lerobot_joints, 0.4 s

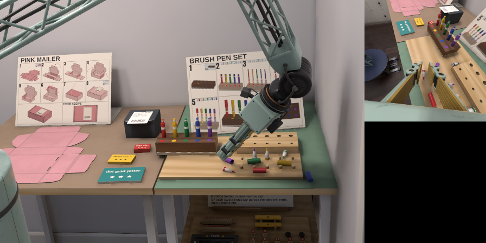R joints 58 64 89 40 58 -151, 580 -530 864, 28 58 -76, 88 -47 -2, 23. Torso joints 252. Base. Camera -761 -641 1519, 91 16 -38, 14 -99 -9
{"j1.pos": 58.0, "j2.pos": 64.2, "j3.pos": 89.1, "j4.pos": 40.3, "j5.pos": 58.1, "j6.pos": -151.2, "grip.pos": 13, "t1.pos": 252.0, "forward.pos": 0.0, "left.pos": 0.0, "turn_left.pos": 0.0}

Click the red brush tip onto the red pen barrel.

{"j1.pos": 58.2, "j2.pos": 65.9, "j3.pos": 87.0, "j4.pos": 39.6, "j5.pos": 60.5, "j6.pos": -154.3, "grip.pos": 13, "t1.pos": 252.0, "forward.pos": -0.1, "left.pos": 0.0, "turn_left.pos": 0.0}
